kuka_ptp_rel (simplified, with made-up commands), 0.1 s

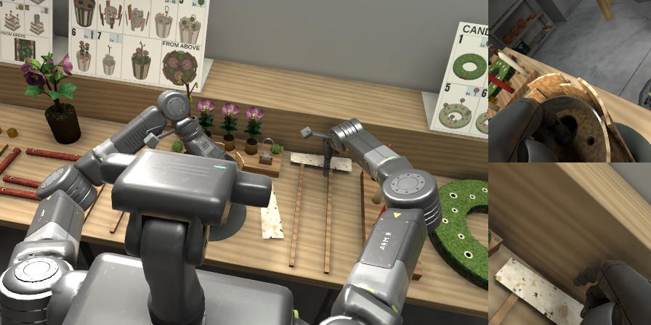R joints 95 25 -120 53 -90 36 -147, 697 -234 924, 0 0 -100, 100 5 0, 72, tips 15 -13 123, 15 106 123, 6 43 74, -10 40 66, -21 40 59. L joints 65 25 -50 83 95 -97 -61, 460 79 996, 0 0 -100, 40 92 0, 10, tips 16 -30 124, 16 -66 125, 7 -45 63, -10 -43 56, -22 -42 50. Torso joints 325. Base. Camera -194 -88 1796, 68 8 -73, 17 -98 6

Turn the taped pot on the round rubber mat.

R: PTP_REL {A1 -0.09, A2 -0.03, A3 -0.02, A4 -0.04, A5 -0.03, A6 -0.07, A7 0.03}
R: GRIP(71.8)
L: PTP_REL {A1 0.68, A2 -0.80, A3 -0.63, A4 -1.79, A5 0.82, A6 -1.87, A7 -3.79}
L: GRIP(0.0)
